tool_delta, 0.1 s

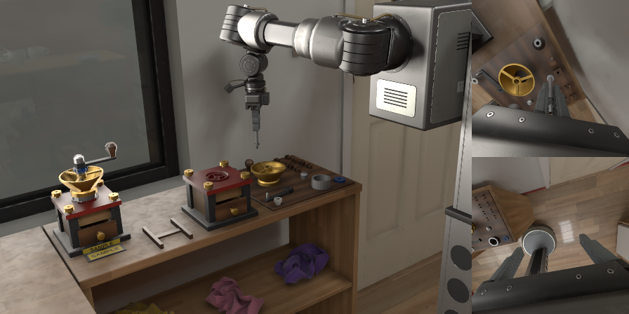R 532 307 1769, 0 100 0, 85 0 52, 110. L 42 509 1661, 0 100 1, 20 -1 98, 9. Base. Camera 674, -2 35 94, 100 5 0

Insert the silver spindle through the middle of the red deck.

R500499499500500500500 L508453475501499501491 B500500500
